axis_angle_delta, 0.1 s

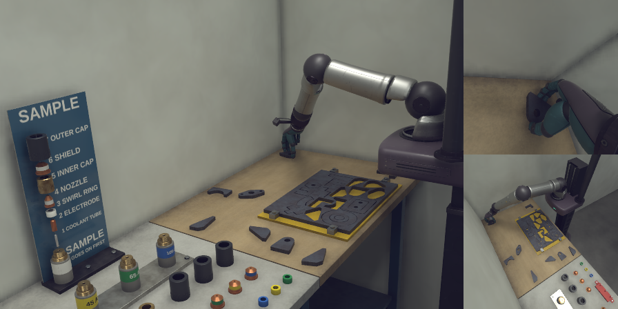R 682 -255 17, 1 -1 -100, 78 -63 1, 55, tips 15 11 125, 23 82 126, 7 81 126, -10 40 66, -21 39 59. Base. Camera -361 1495 723, 58 -75 -33, -80 -59 -6

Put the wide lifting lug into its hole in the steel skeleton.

position: 0.0 0.1 0.1; gripper: 3.7; thumb: 0.2 3.6 -0.8; index: -0.1 -1.5 -0.2; middle: -0.1 -1.7 -0.5; ring: 0.0 0.0 -0.3; little: 0.1 0.0 -0.3
base: 0.0 0.0 0.0
